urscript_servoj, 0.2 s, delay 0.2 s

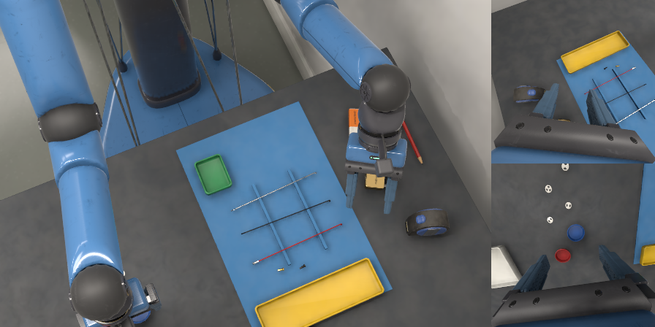R joints 7 27 88 0 -115 -7, 577 -274 970, 0 0 -100, 0 100 0, 94. L joints 3 3 113 16 -84 143, 560 182 967, 54 -24 -81, -56 -82 -13, 54. Torso joints 735. Base. Camera 788 -152 2153, -30 13 -95, 39 92 0
servoj([0.1180, 0.4671, 1.5436, -0.0004, -2.0078, -0.1181]) # right
rq_move(0) # right
servoj([0.0574, 0.0610, 1.9704, 0.2790, -1.4574, 2.4930]) # left
rq_move(108) # left
set_torso([0.735])
set_base([0.000, 0.000, 0.0000])

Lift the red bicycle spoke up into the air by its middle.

servoj([-0.0386, 0.2145, 1.6725, 0.4161, -1.5641, 2.0667]) # left
rq_move(175) # left
set_base([0.000, 0.000, 0.0001])
